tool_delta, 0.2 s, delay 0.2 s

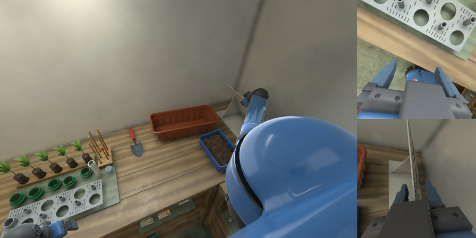R 436 598 809, 12 68 72, 80 -50 34, 44. L -443 715 121, -16 97 20, 78 0 62, 94. Base. Camera 848, 0 68 73, 100 0 0

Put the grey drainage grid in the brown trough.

R501498458501499500500 L500500500 B500500500
